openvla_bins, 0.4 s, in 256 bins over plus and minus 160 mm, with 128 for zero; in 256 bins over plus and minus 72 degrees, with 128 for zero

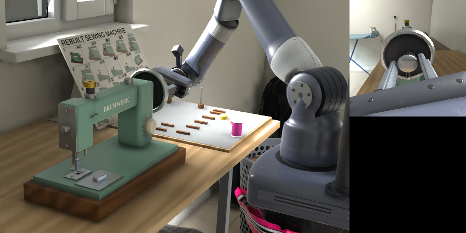R -57 -74 1503, -47 24 -85, -84 -42 35, 44. Base. Camera 558, 4 -95 -29

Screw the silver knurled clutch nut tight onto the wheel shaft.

128 128 128 129 127 130 10 128 128 128
